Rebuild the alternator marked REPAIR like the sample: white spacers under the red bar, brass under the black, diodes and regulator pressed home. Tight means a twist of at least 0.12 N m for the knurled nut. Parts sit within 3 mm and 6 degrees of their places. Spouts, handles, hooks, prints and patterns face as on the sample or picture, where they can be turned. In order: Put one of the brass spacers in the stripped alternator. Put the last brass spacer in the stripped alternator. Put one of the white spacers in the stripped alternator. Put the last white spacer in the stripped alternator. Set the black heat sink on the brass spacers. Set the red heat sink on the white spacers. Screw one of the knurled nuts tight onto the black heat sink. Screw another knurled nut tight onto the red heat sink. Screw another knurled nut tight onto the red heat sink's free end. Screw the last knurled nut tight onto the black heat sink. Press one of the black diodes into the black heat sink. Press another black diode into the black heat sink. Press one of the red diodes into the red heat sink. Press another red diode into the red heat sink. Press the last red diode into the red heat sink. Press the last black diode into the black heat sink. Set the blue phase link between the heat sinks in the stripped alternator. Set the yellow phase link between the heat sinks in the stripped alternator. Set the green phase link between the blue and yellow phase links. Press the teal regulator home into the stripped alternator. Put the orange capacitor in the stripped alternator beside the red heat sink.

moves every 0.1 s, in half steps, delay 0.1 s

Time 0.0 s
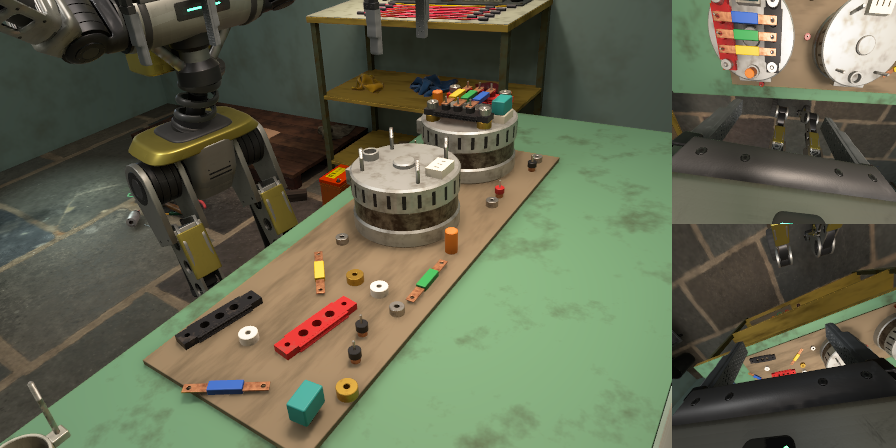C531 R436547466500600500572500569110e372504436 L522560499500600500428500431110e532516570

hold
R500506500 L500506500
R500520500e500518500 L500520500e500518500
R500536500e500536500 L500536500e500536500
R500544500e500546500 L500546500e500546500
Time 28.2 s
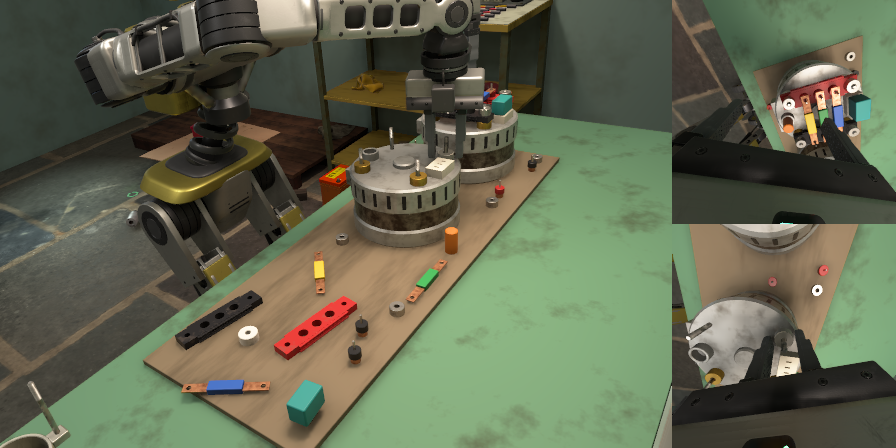C531 R534591453501600501597500477031e465530431 L547578517500600500540500408110e539533588

R474450478
R453464459
R436482442
R426494432e427480438
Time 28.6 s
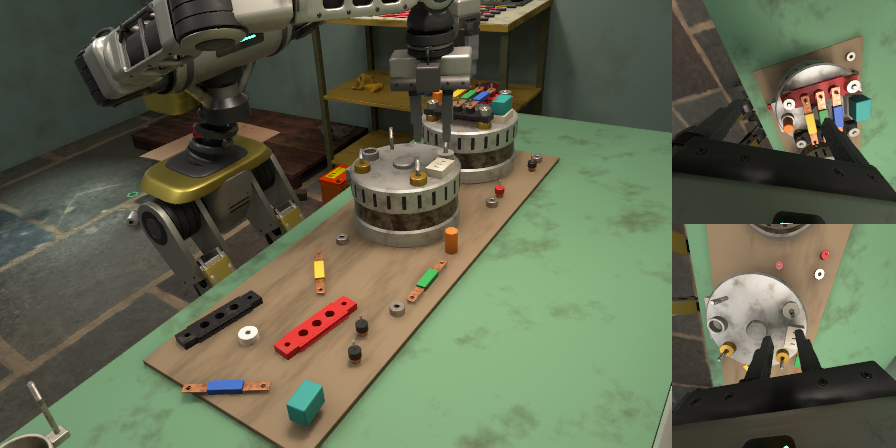C531 R523583443501600500597499477031e455525423 L547578517500600500540500408110e539533588

R425498431500500500503
R428508436
R431518439
R431530439
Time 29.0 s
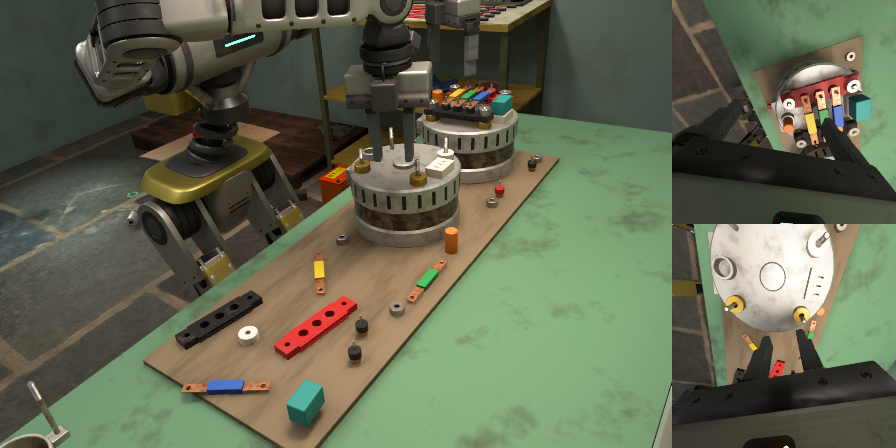C531 R509585430501600501597499477034e439524410 L547578517500600500540500408110e539534588

R430536437
R428542436e430518466
R428542436
R428540436499500502500
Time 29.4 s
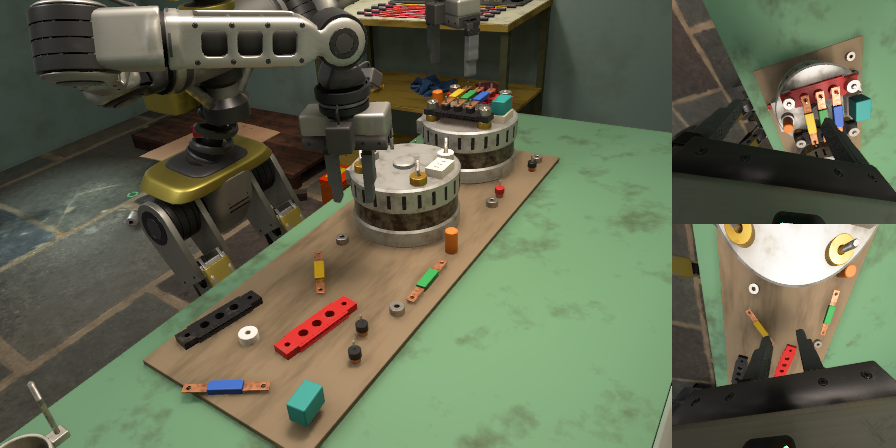C531 R494593416501600501597499477034e423528402 L547578517500600500540500408110e539534588

R430540434499500502503
R430540434
R428540436
R428540436e428526493
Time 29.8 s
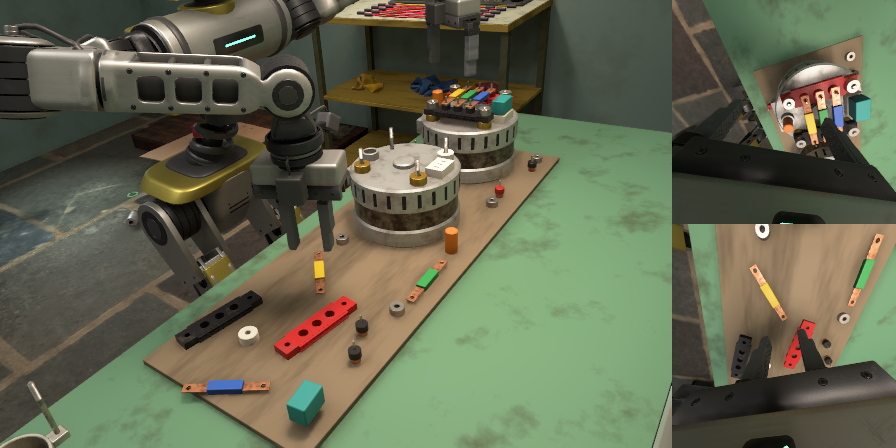C531 R476603400501600500597499477037e407535398 L547578517500600500540500408110e539534588

R428542436e434522498
R431540436
R436538442
R453534459
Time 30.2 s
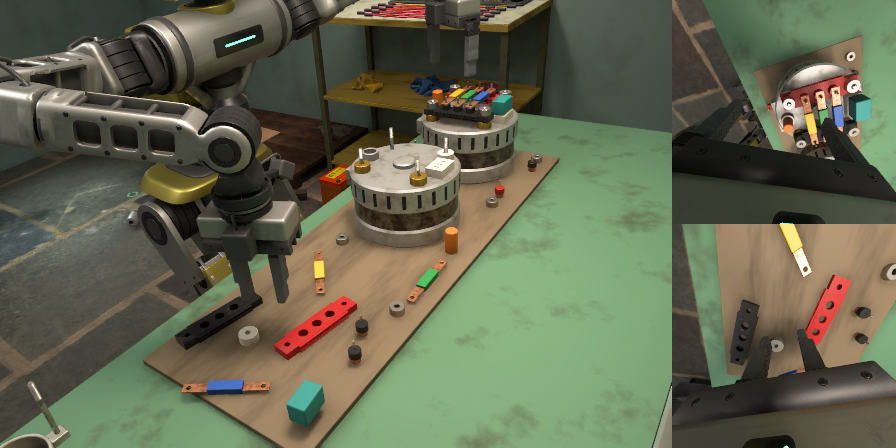C531 R463611389501600500597499477037e393540398 L547578517500600500540500408110e539534588

R473530476
R490516490
hold
R500500500
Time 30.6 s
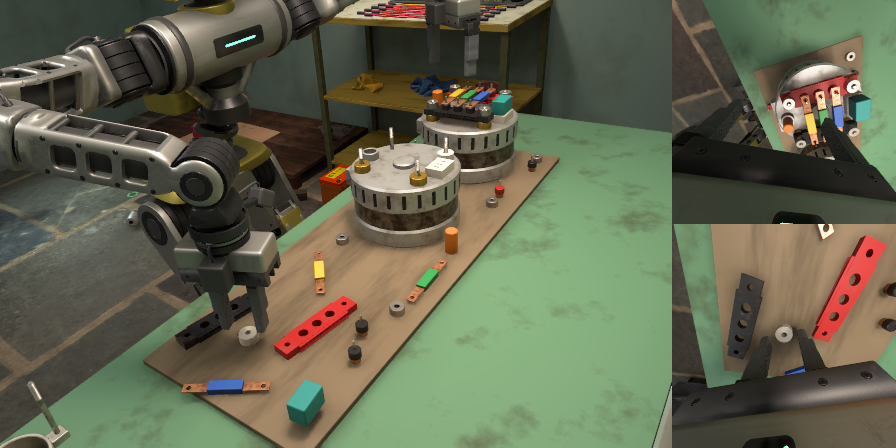C531 R460615385500600500597500477037e391542398 L547578517500600500540500408110e539534588

hold
R502502501
R502510501
R502520501
R500526500500502500500
R500522500
